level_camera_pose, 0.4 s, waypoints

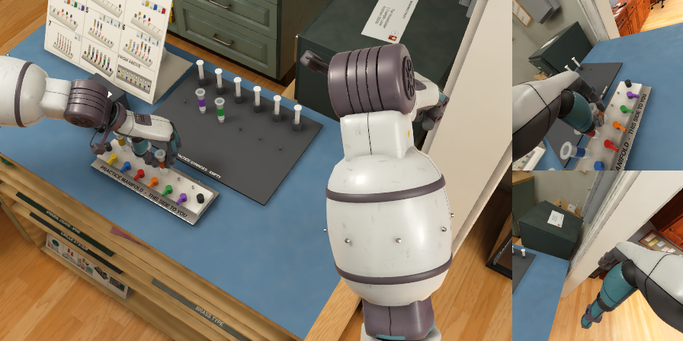R 201 698 545, 0 100 0, 76 0 65, 119, tips 21 -14 152, 30 130 154, 6 130 155. L -248 1108 806, 3 100 -2, -95 2 -31, 5, tips 21 -43 153, 34 -71 154, 8 -68 153. Base. Camera 1189, -1 82 57, 100 2 0
R550674386500600500576500565119t500500500i500500500m500500500 L438777452503600498405502469005t500500500i500500500m500500500 B500500500

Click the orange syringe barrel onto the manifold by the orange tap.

L438776452503600498405502469000t503480493i497512496m499508496
